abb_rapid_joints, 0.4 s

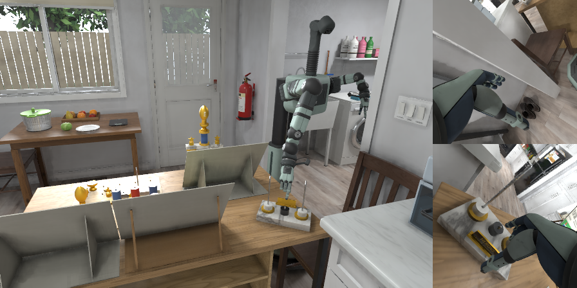R joints 110 29 -32 97 -5 26 26, 401 -582 879, 4 -6 -100, 56 -83 7, 58, tips 13 -9 104, 14 86 105, 5 36 65, -8 34 55. L joints 99 132 99 136 72 -27 -118, 217 400 1048, 0 1 -100, -77 64 0, 81, tips 13 10 103, 18 -89 104, 3 -90 105, -11 -90 102. Torso joints 815. Base. Camera 1075 -1495 1507, -75 57 -34, 61 80 1
T_ROB_R: MoveAbsJ [110.5,28.6,-32.3,96.8,-4.7,26.0,25.5], vmax, fine, tool0;
T_ROB_R: g_MoveTo 58.1;
T_ROB_R: Set_thumb [13.0,-9.2,103.7];
T_ROB_R: Set_index [13.7,86.5,104.8];
T_ROB_R: Set_middle [5.2,36.4,65.0];
T_ROB_R: Set_ring [-8.1,33.8,55.0];
T_ROB_L: MoveAbsJ [98.6,132.3,98.8,135.8,72.2,-26.7,-117.9], vmax, fine, tool0;
T_ROB_L: g_MoveTo 80.6;
T_ROB_L: Set_thumb [12.6,10.3,103.3];
T_ROB_L: Set_index [17.7,-89.0,104.3];
T_ROB_L: Set_middle [3.4,-89.5,105.3];
T_ROB_L: Set_ring [-10.6,-90.1,102.1];
Set_torso [815.4];
Set_base [0.0,0.0,0.0];

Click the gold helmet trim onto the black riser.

T_ROB_R: MoveAbsJ [115.0,28.2,-37.2,98.0,-10.4,23.8,19.6], vmax, fine, tool0;
T_ROB_R: g_MoveTo 48.1;
T_ROB_R: Set_thumb [13.0,-0.2,104.3];
T_ROB_R: Set_index [13.0,79.5,104.7];
T_ROB_R: Set_middle [5.2,36.2,62.2];
T_ROB_R: Set_ring [-8.1,33.5,54.5];
T_ROB_L: MoveAbsJ [98.6,132.4,98.8,135.7,72.2,-26.7,-118.0], vmax, fine, tool0;
Set_base [-0.2,0.1,0.0];
